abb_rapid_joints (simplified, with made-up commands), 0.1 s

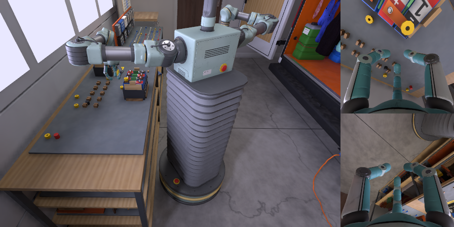R joints 120 85 -108 125 -123 121 108, 328 -421 232, 0 0 -100, 33 94 0, 34, tips 0 -25 146, 22 12 147, -22 12 147. L joints 122 79 -123 123 -118 103 -130, 358 404 182, 0 -1 -100, -77 -63 0, 36, tips 0 25 146, 22 -13 147, -23 -13 147. Torso joints 378. Base. Camera -691 615 729, 67 -39 -64, -50 -87 1
T_ROB_R: MoveAbsJ [120.3,84.8,-108.3,125.3,-122.6,121.4,108.3], v10, fine, tool0;
T_ROB_R: g_MoveTo 34.1;
T_ROB_R: Set_thumb [0.0,-25.2,146.4];
T_ROB_R: Set_index [21.8,12.5,146.8];
T_ROB_R: Set_middle [-21.5,12.4,146.9];
T_ROB_L: MoveAbsJ [121.6,78.7,-122.7,123.0,-117.8,102.8,-130.5], v10, fine, tool0;
T_ROB_L: g_MoveTo 35.6;
T_ROB_L: Set_thumb [0.0,25.4,146.2];
T_ROB_L: Set_index [22.2,-13.5,146.7];
T_ROB_L: Set_middle [-22.8,-12.6,147.0];
Set_torso [378.2];
Set_base [0.0,0.0,0.0];

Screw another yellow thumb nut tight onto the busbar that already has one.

T_ROB_R: g_MoveTo 34.6;
T_ROB_R: Set_thumb [0.0,-24.9,146.4];
T_ROB_R: Set_index [22.2,13.1,146.8];
T_ROB_R: Set_middle [-22.2,12.9,147.0];
T_ROB_L: MoveAbsJ [120.8,81.0,-123.9,117.9,-119.6,102.4,-110.2], v300, fine, tool0;
T_ROB_L: g_MoveTo 35.7;
T_ROB_L: Set_thumb [0.0,25.7,146.3];
T_ROB_L: Set_index [22.0,-13.3,146.7];
T_ROB_L: Set_middle [-22.6,-12.6,147.0];
